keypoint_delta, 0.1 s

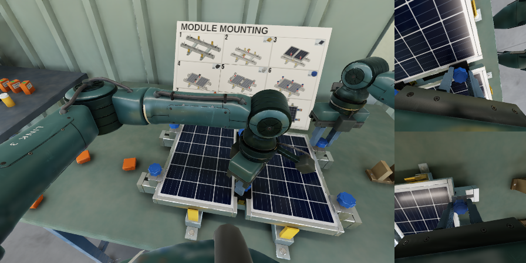R 362 385 371, 1 100 -2, 100 -1 -7, 31. L 112 385 231, 0 100 0, -68 0 -74, 31. Base. Head 8 43. Camera 509, 0 68 73, 100 0 0

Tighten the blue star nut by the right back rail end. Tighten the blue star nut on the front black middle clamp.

R499500499533500510467500494 L501501500514500531484500469
